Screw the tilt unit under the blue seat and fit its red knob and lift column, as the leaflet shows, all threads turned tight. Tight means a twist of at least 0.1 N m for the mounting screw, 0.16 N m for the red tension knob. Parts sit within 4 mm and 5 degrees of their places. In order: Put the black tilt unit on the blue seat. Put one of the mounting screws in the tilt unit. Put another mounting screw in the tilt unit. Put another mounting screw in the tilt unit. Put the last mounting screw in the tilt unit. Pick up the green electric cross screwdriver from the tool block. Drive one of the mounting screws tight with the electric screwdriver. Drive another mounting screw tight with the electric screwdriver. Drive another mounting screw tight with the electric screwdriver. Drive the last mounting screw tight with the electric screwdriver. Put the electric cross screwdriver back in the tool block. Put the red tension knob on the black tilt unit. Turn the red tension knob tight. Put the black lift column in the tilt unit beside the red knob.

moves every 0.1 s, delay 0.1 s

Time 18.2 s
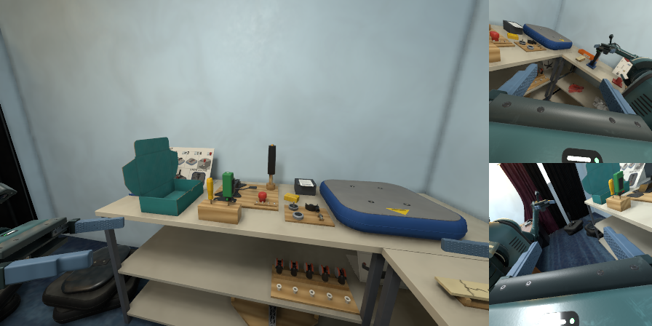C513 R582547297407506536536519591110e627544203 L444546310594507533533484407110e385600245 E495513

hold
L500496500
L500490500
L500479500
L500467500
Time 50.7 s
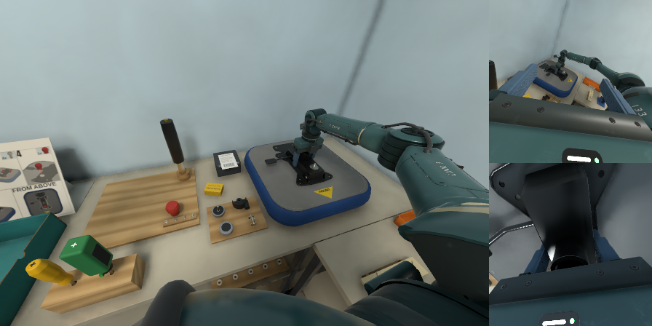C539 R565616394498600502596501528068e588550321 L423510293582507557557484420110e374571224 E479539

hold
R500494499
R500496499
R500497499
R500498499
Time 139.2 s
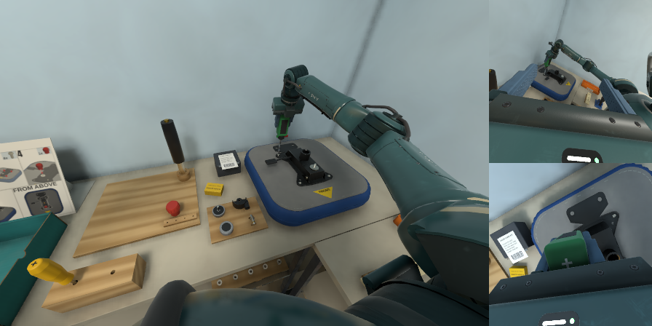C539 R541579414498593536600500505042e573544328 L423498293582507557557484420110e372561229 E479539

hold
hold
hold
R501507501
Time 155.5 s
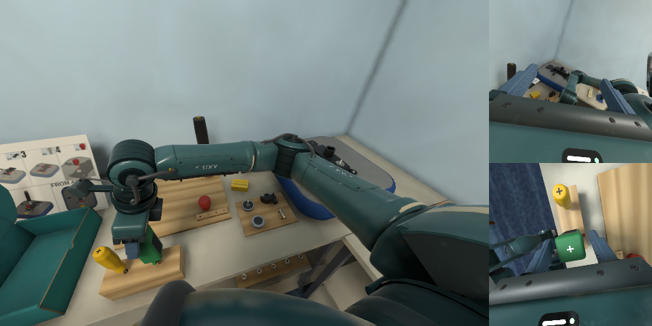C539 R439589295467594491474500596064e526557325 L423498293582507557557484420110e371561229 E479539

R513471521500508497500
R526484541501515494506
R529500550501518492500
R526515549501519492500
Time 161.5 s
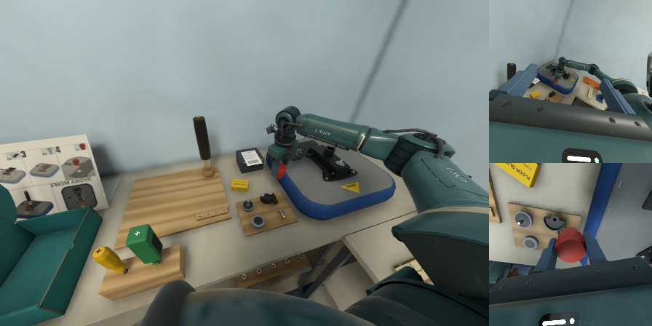C539 R537604368499600500578500563045e592552319 L423498293582507557557484420110e371561229 E479539

R553485512500504500500
R554485513500505499500
R554485513500505499500
R554485512500505500500
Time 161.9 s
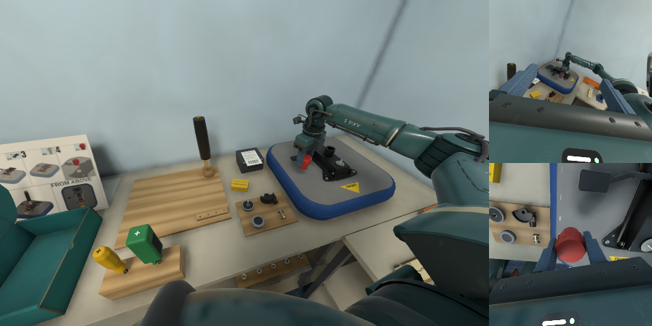C539 R560598374499600501582500557045e602549312 L423498293582507557557484420110e371561229 E479539

R554487512500505500500
R555488512500505500500
R554490512500505499500
R550491512500505499500
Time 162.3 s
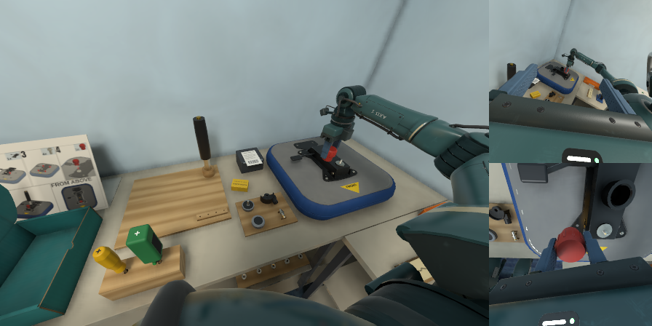C539 R585592379499600500586501551045e607546307 L423498293582507557557484420110e371561229 E479539

R538494509
R524496505500502500500
R511498503
hold
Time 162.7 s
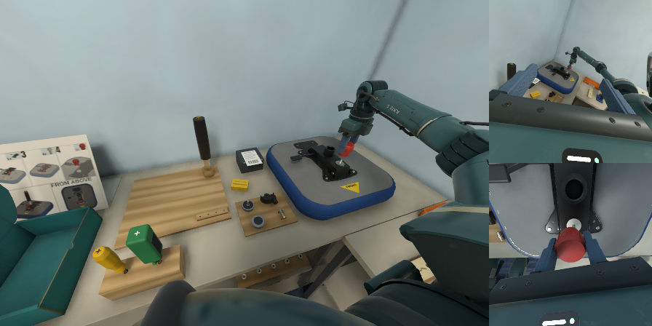C539 R599590382499600500588501547045e607545308 L423498293582507557558484420110e371561229 E479539

hold
hold
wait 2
R500501500
R500503500
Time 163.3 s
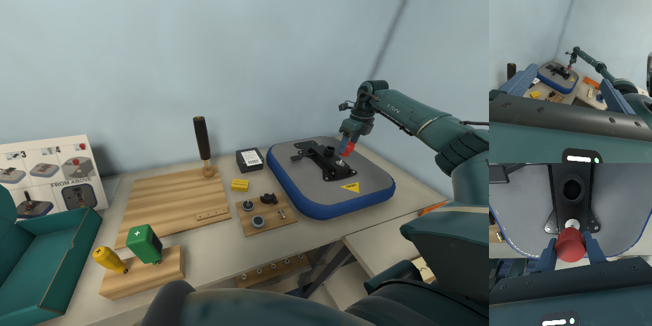C539 R599590382499600500588501547045e607545308 L423498293582507557557484420110e371561229 E479539

R501504500
R501505501
R501505501
R500505501
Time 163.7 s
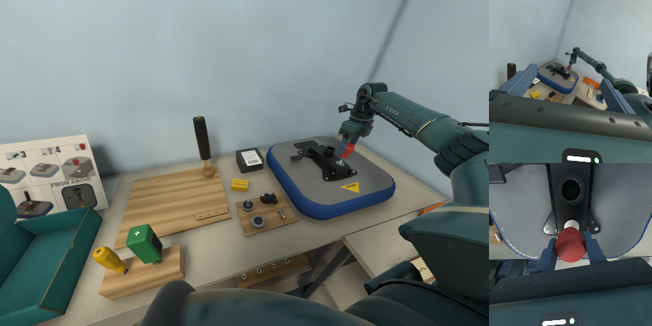C539 R600592383499600500588501547045e607545308 L423498293582507557557484420110e371561229 E479539

R500505500
R501506500
R501505500
R500505501
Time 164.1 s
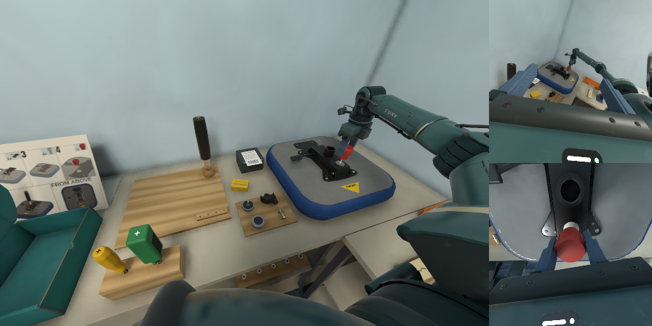C539 R600595383499600500588501547045e607546308 L423498293582507557557484420110e371561229 E479539

R500505501
R500505500
R500504500
R501504500
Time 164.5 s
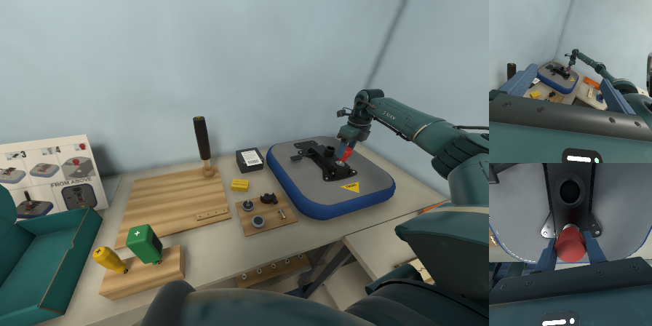C539 R600597383499600500588501547045e607547308 L423498293582507557557484420110e371561229 E479539

R500505500
R500505500
R500505500
R500505500
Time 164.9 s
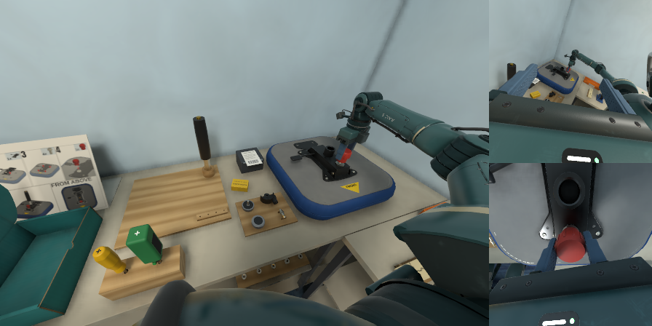C539 R600599383499600500588501547045e607547308 L423498293582507557557484420110e371561229 E479539

R500505500
R500505500
R500505500
R499504501
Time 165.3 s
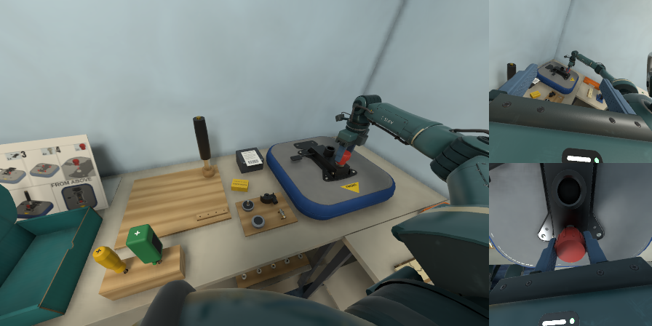C539 R600601383499600500588501547045e607548308 L423498293582507557557484420110e372561229 E479539

hold
R500501501
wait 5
R500501501500504500500
R500501501500522499500
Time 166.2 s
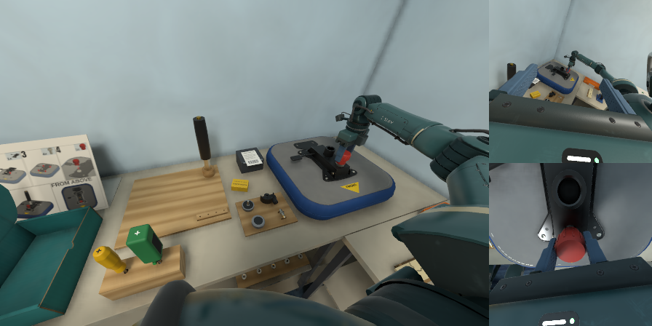C539 R600601383499600500588501547045e607548308 L423498293582507557557484420110e372561229 E479539

R500501501501542499500
R501501501501551499500
R501501501500553499500
R501501501500554498500
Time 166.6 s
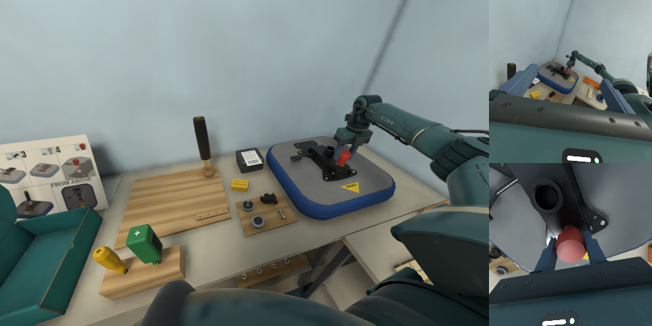C539 R600601383499600500600501497045e607548308 L423498293582507557557484420110e371561229 E479539

R501501501500554498500
R501501500500553498500
R501501500500553498500
R501501500500553498500
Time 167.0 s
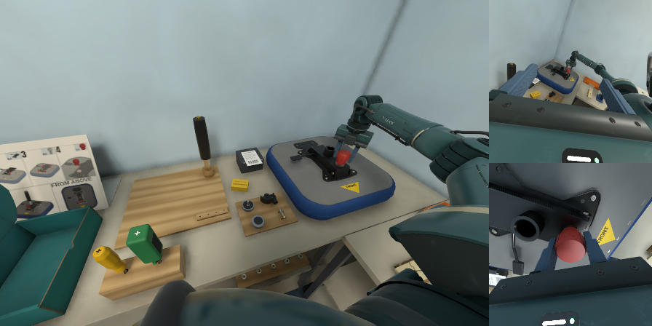C539 R601601383498600501567502426045e607549308 L423498293582507557557484420110e371561229 E479539

R501501500500553498500
R500501499499553498500
R500501499499553499500
R500501499499553499500
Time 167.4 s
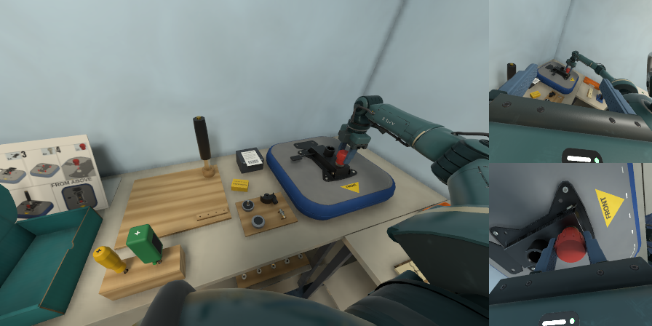C539 R601601383499600501494501400045e608549307 L423498293582507557557484420110e371561229 E479539

R500501499499553499500
R499501499500553499500e501497499
R499501500500550500510
R499501500500531500500
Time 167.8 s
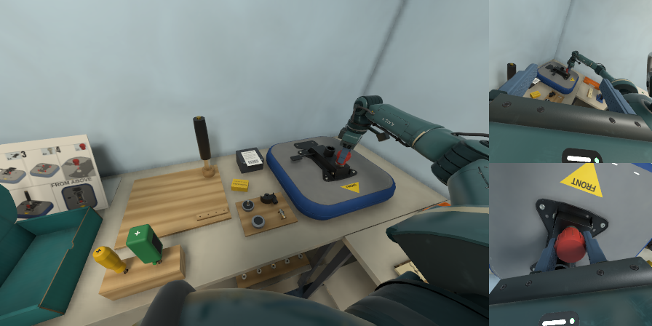C539 R601601382500600501424500435045e608549307 L423498293582507557557484420110e372561229 E479539

R500500500500507499500
R501500500500478500500
R500500501500455501500
R500500501500445500500
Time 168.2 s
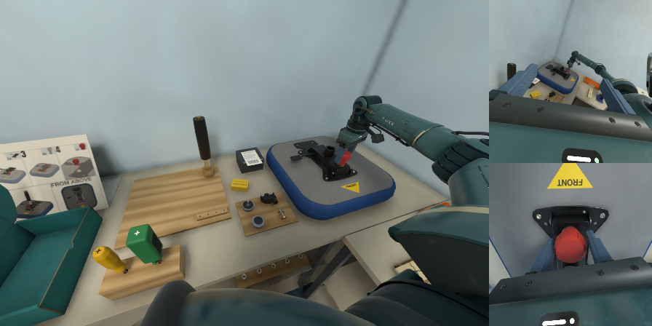C539 R600601382499600501416500445055e608549307 L423498293582507557557484420110e371561229 E479539

R499500501500443500500
R500500501499443500500
R500500500499443501500
R500500500500443501500
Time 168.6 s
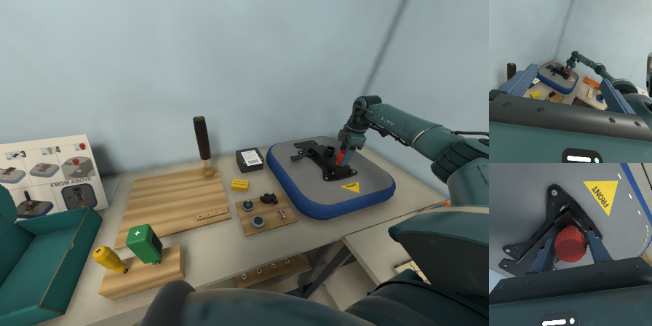C539 R600601383500600500485500401055e607549307 L423498293582507557557484420110e371561229 E479539

R500500500500443501500
R500500500500443500500
R500500500500444500500
R500500500500444500500
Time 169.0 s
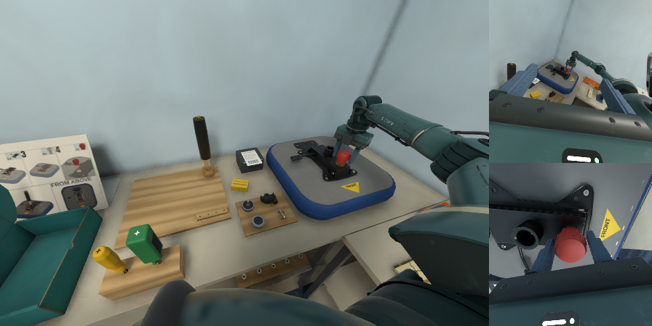C539 R600601383499600501565501424055e607549307 L423498293582507557557484420110e371561229 E479539

R500500500499443501500
R500500500499443501500
R500500500500443501500
R500500500500443500500
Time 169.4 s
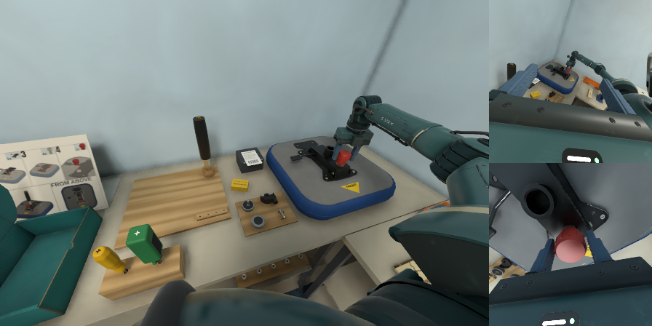C539 R600601383499600500600501499055e607549307 L423498293582507557557484420110e371561229 E479539

R500500500500443500500
R500500500500443501500
R500500500499443501500e500495500
R500500500499443500500
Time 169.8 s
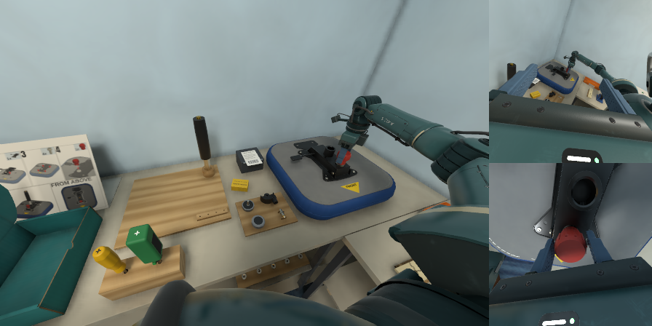C539 R600601383499600501566500575055e607549307 L423498293582507557557484420110e372561229 E479539

R500500500500443501500
R500501500500444501500
R500500500500448500485
R500500500500467500500
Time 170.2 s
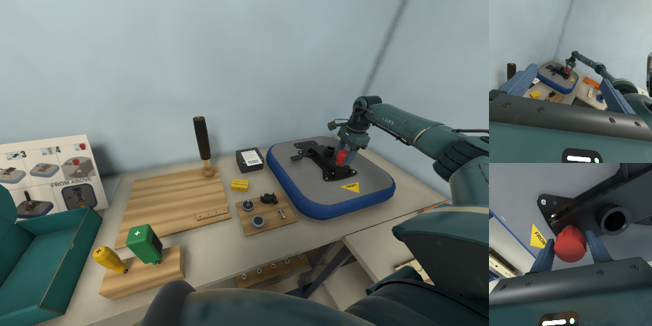C539 R600601383499600501486499599055e608548307 L423498293582507557557484420110e371561229 E479539

hold
hold
R500500501500500500500
R500500501500500500492
hold
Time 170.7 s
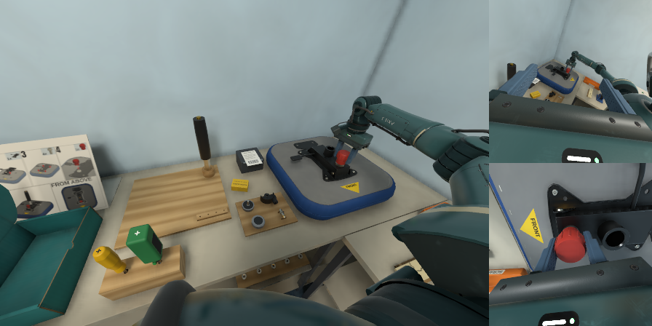C539 R600601383500600501458499591045e608548307 L423498293582507557557484420110e372561229 E479539

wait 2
R501500501500523500500
R501500501500547500500
R500500501500556499500
R500500500500556499500
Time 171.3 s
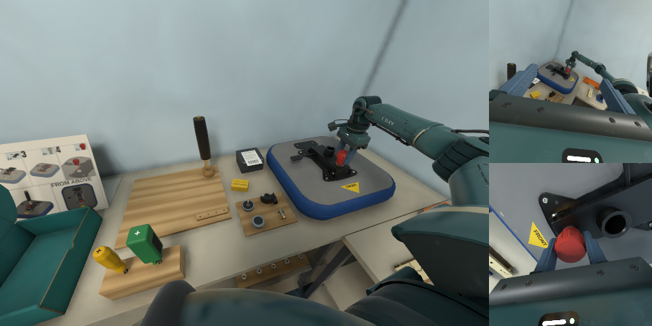C539 R600601383499600501500499600045e608548307 L423498293582507557557484420110e372561229 E479539

R500500500500556499500
R501500500500556499500
R501500500501555499500
R500500500501555499500
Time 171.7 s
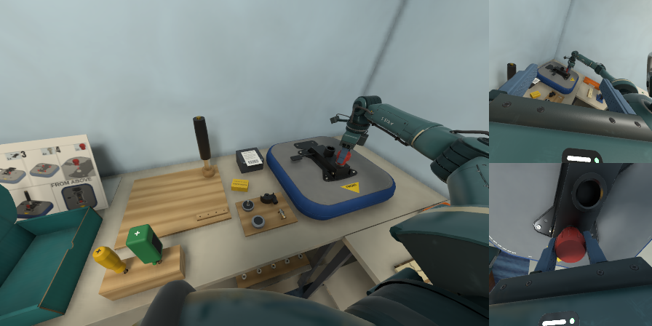C539 R600602383499600500575501566045e607548307 L423498293582507557557484420110e372561229 E479539

R500500500500555499500
R500500500500555498500
R500500500500556498500
R500500500500556498500
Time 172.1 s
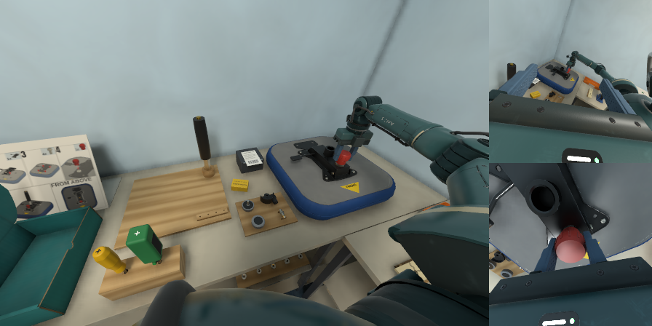C539 R600602383498600501599502490045e607549307 L423498293582507557557484420110e371561229 E479539

R500500500500555498500e500498500
R500500500500555498500
R500500500499555499500
R500500500499556499500
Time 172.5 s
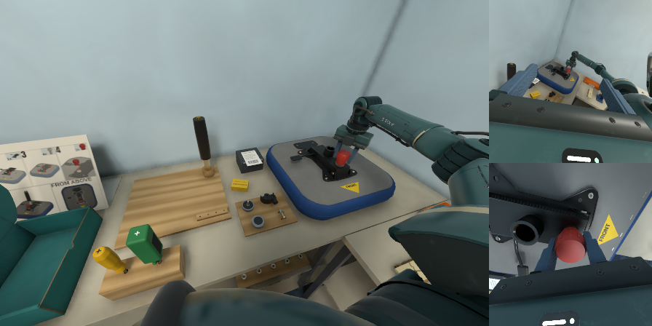C539 R600602383499600501559502419045e608549307 L423498293582507557557484420110e371561229 E479539

R500500500499556499500
R499500500499555499500
R499500500499555499500
R499500500500556499500
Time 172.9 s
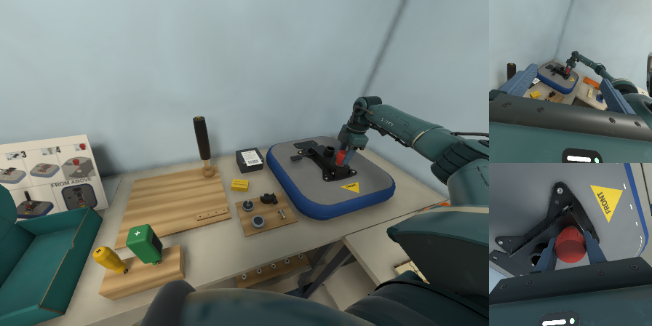C539 R600602383499600501480501402045e607549307 L423498293582507557557484420110e371561229 E479539

R499500500500556499500
R499500501500552500510
R499500501500532500500
R500500501500508499500
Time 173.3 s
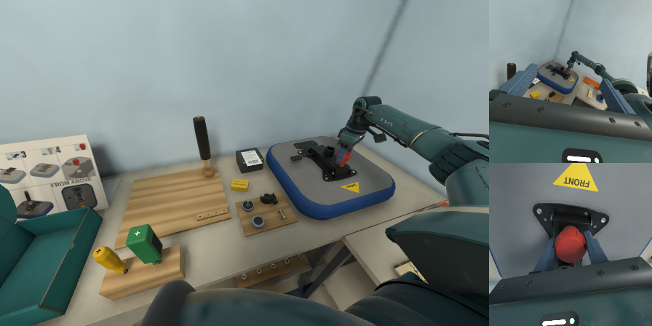C539 R600602383499600500417499444051e607550307 L423498293582507557557484420110e371561229 E479539

R501500500500478500500
R500500500500454500500
R500500500500444500500e501496500
R500500500500442501500
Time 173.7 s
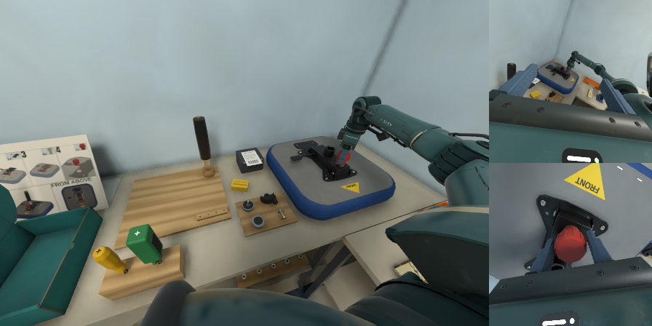C539 R600602383500600501447500415055e607550307 L423498293582507557557484420110e371561229 E479539

R500500500499443501500
R501500500499443500500
R500500500500442500500
R500500499500442501500
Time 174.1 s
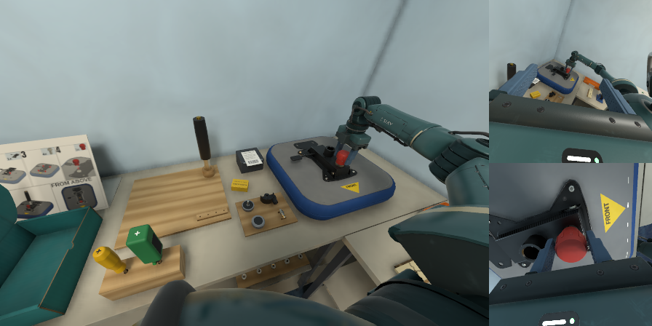C539 R600602383500600500530500405055e607549308 L423498293582507557557484420110e372561229 E479539

R500500499500442501500
R500500500500443501500
R500500501499443500500
R500500500499442500500
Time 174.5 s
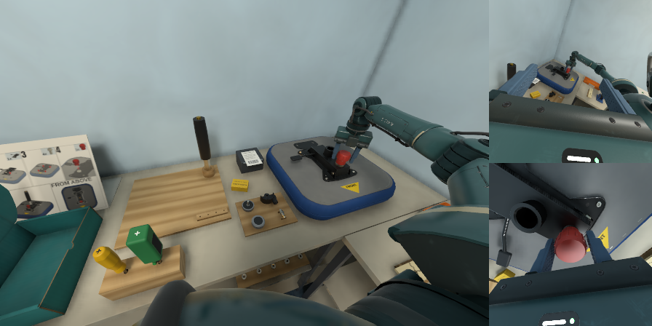C539 R600602383499600501592501462055e607549307 L423498293582507557557484420110e371561229 E479539

R500500500500442501500
R500500500500443501500
R500500500500443501500
R500500500500442500500
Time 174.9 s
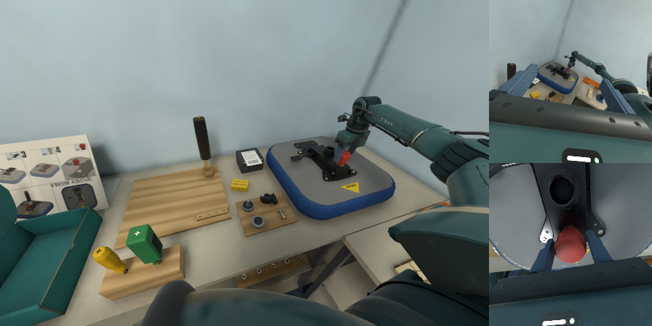C539 R600602383499600501589500546055e607549307 L423498293582507557557484420110e371561229 E479539

R500500500500442500500
R500500500499443501500
R500500500499443501500
R500500500500442500500
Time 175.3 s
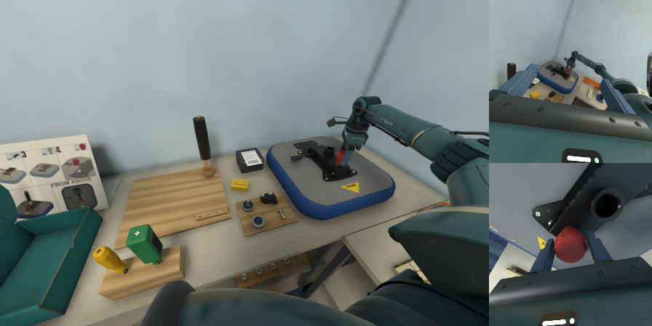C539 R600602383499600500523500597055e607549307 L423498293582507557557484420110e371561229 E479539

R500500500500442500500e501496500
R500500500499446501485
R500500500499467501500
R500500500500489500500
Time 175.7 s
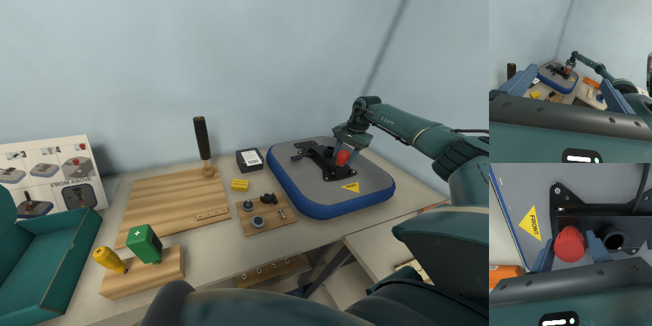C539 R600602383499600500446499584055e607548307 L423498293582507557557484420110e372561229 E479539

hold
hold
hold
hold
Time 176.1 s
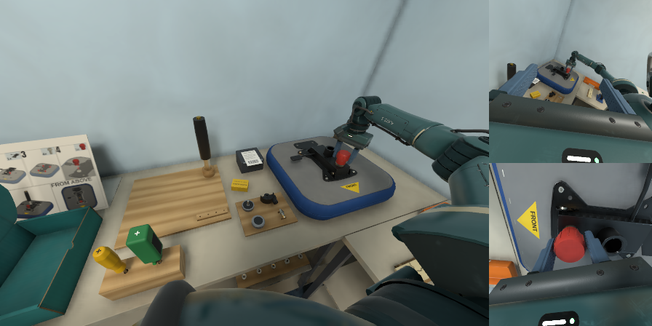C539 R600602383500600500442499582046e607548307 L423498293582507557557484420110e371561229 E479539

hold
hold
R500500500500524500492
R500501500500549500500
R500501500501558499500
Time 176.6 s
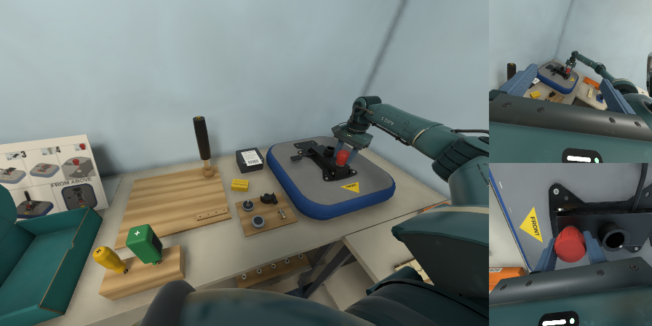C539 R600602383499600500464499593045e607548307 L423498293582507557557484420110e371561229 E479539

R500501501501559499500
R500501501500559499500
R500501500501559499500
R500501500501559499500
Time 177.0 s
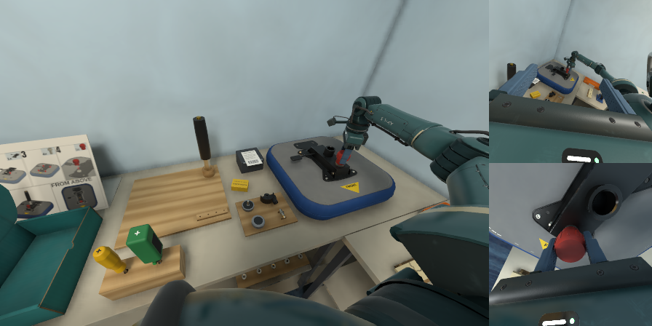C539 R600602383499600500550500587045e607548308 L423498293582507557557484420110e372561229 E479539

R500501500501559499500
R500501500500559498500
R500501500500559498500
R500501500500559498500
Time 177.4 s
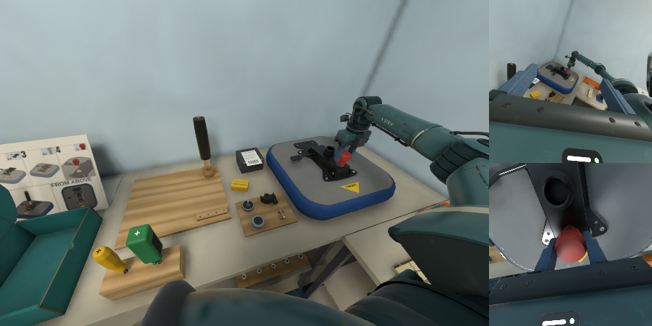C539 R600602383498600500600502505045e607549307 L423498293582507557557484420110e371561229 E479539

R500500500500559498500e500497501
R500500500500559498500
R500500500500559498500
R500500500500559498500
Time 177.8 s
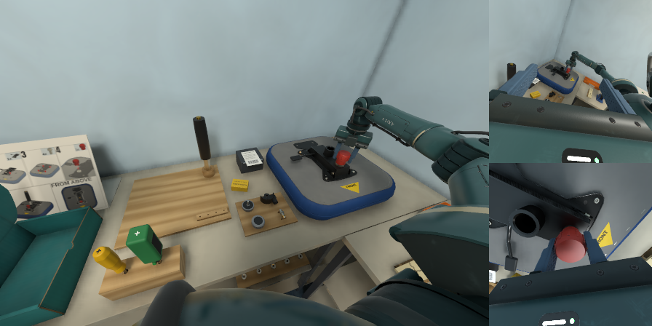C539 R600602383498600501574502433045e607548307 L423498293582507557557484420110e371561229 E479539

R500500500499559498500
R500500500499559499500
R500500500499559499500
R500500500499559499500
